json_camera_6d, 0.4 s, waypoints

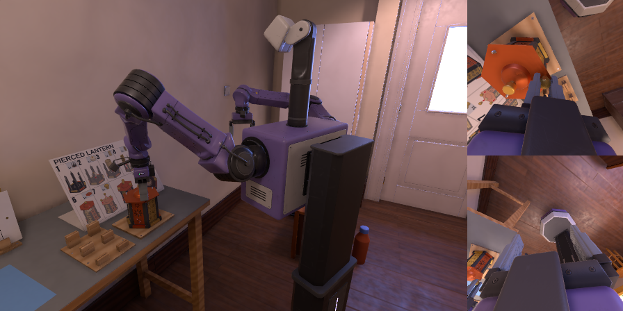R 40 -91 1284, -1 94 33, 98 -6 19, 94. L -334 149 959, -1 95 33, 36 31 -88, 20. Base. Camera 607, 1 -94 -33
{"right": {"position": [0.040, -0.091, 1.284], "rotation": [-0.195, -0.327, 0.925, 0.981, -0.056, 0.187], "gripper": 0.094}, "left": {"position": [-0.334, 0.149, 0.959], "rotation": [0.932, -0.106, 0.346, 0.361, 0.309, -0.880], "gripper": 0.020}, "base": [0.000, 0.000, 0.000]}

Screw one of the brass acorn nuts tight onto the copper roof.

{"right": {"position": [0.040, -0.090, 1.285], "rotation": [-0.195, -0.327, 0.925, 0.981, -0.057, 0.187], "gripper": 0.094}, "left": {"position": [-0.334, 0.150, 0.959], "rotation": [0.809, 0.203, -0.551, -0.588, 0.258, -0.767], "gripper": 0.000}, "base": [0.000, 0.000, 0.000]}
